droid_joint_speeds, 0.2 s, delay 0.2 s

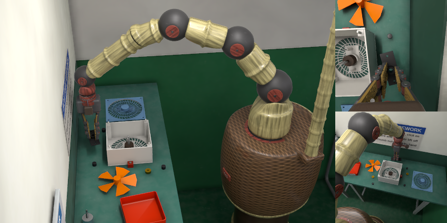R joints 30 41 25 65 0 50 -105, 646 -356 87, -1 1 -100, 96 -27 -1, 20. Torso joints 250. Base. Camera 962 1227 1344, -31 -75 -59, -92 38 0

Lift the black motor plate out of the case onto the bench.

[0.00, 0.12, 0.04, -0.05, 0.00, -0.11, 0.00, 0.92, 0.000, 0.000, 0.000, 0.00]
